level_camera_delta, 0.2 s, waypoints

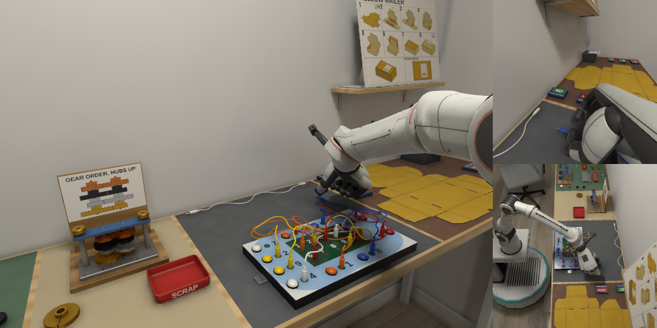R 245 383 861, -32 82 47, 84 0 55, 9, tips 24 45 154, 25 88 157, 9 62 105, -14 57 93, -30 55 85. Base. Camera 419, -1 31 95, 100 3 0

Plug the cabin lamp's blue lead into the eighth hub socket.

R484514519500500500499t500500500i500500500m500500500r500500500l501500500 B501500500
